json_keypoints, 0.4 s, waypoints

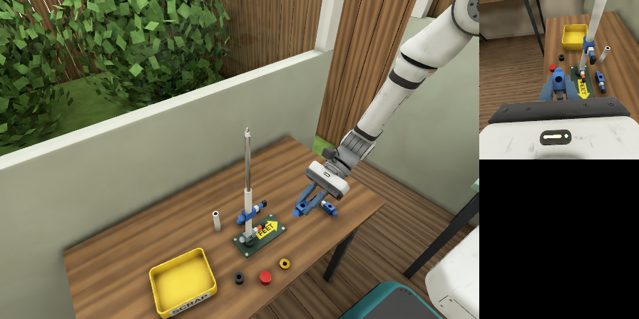R 450 292 182, -7 82 -57, 100 8 -1, 20. Camera 174 643 751, 64 -37 -68, -52 -85 -3
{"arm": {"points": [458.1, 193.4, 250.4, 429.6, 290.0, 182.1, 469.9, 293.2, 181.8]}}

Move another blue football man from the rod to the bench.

{"arm": {"points": [451.8, 184.3, 135.1, 433.8, 281.6, 66.5, 453.9, 283.2, 66.4]}}
